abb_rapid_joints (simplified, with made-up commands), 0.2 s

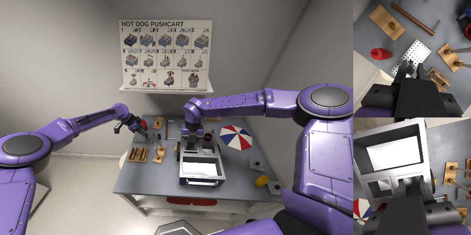R joints 126 37 48 108 101 84 42, 438 -153 151, -20 5 -98, 26 96 0, 39. L joints 103 18 50 61 -22 -60 -40, 648 89 84, 10 -39 -92, -97 -23 0, 29. Torso joints 754. Base. Head -12 43. Camera 131 -17 656, 71 -15 -68, -21 -98 0
T_ROB_R: MoveAbsJ [126.4,37.0,48.2,107.8,101.3,84.0,41.7], v10, fine, tool0;
T_ROB_R: g_MoveTo 38.8;
T_ROB_L: MoveAbsJ [103.1,18.0,49.8,60.9,-22.2,-59.7,-39.7], v10, fine, tool0;
T_ROB_L: g_MoveTo 28.8;
Set_torso [754.3];
Set_base [0.0,0.0,0.0];
Set_head [-12.0,43.0];

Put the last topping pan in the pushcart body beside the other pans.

T_ROB_R: MoveAbsJ [125.6,37.0,48.0,107.9,100.9,83.1,42.2], v40, fine, tool0;
T_ROB_R: g_MoveTo 47.7;
